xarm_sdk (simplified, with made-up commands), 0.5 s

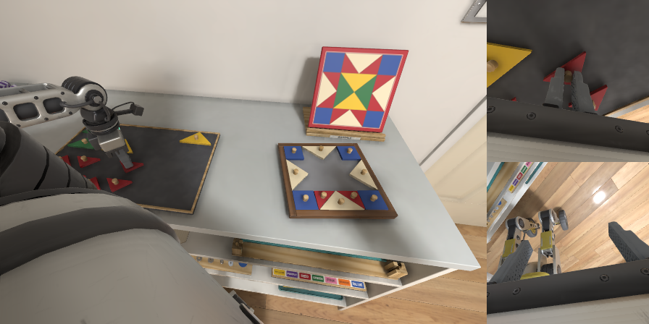R 274 -296 1059, 0 0 -100, 0 -100 0, 110. L 194 555 832, 0 1 -100, -30 -95 0, 12. Base. Head 39 47. Camera 102 50 1253, 53 43 -74, 63 -78 0
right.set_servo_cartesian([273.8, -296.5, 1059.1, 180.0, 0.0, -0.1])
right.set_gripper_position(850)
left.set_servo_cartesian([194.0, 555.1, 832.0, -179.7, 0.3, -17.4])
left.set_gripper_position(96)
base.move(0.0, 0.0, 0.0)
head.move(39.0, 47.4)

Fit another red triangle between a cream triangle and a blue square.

right.set_servo_cartesian([273.9, -296.3, 1059.1, 180.0, 0.0, -0.1])
left.set_servo_cartesian([215.2, 522.5, 869.4, -179.7, 0.2, -19.6])
left.set_gripper_position(3)
base.move(-0.2, 0.0, 0.0)
head.move(38.9, 47.4)
